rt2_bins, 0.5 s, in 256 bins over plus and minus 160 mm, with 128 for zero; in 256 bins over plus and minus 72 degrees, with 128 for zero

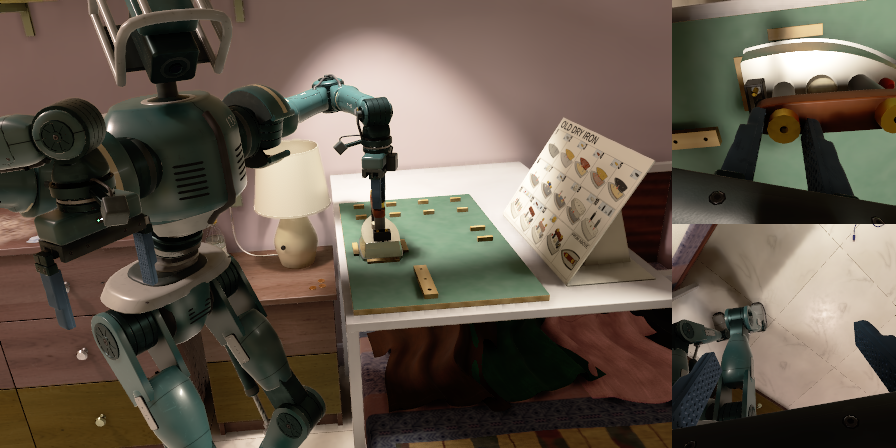R 307 -370 275, 0 0 -100, 0 -100 0, 110. L 267 363 148, 0 0 -100, -30 96 0, 31. Base. Camera 901 -714 603, -53 76 -38, 83 56 -6

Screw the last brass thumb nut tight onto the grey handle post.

0 128 128 128 128 128 128 0 128 128 128 128 128 228 182 128 128 128
